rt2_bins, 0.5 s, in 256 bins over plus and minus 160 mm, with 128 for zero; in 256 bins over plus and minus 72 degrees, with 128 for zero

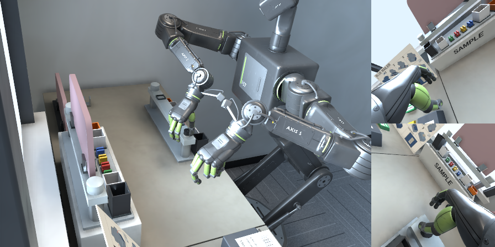R 364 28 128, 0 0 -100, 87 49 1, 50, tips 28 10 125, 24 75 125, 6 75 125, -10 40 66, -22 39 60. L 411 363 224, 0 1 -100, -99 -13 0, 51, tips 15 -14 124, 24 -80 125, 6 -80 125, -10 -41 66, -21 -39 60. Base. Camera 793 1055 879, -33 -78 -53, -94 33 10

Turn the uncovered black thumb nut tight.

0 102 115 128 128 128 134 162 122 131 127 128 128 128 128 128 128 128 128 128 128 128 128 128 128 128 128 128 128 119 128 128 128 128 128 128 128 128 128 128 128 128 128 128 128 128 128 128
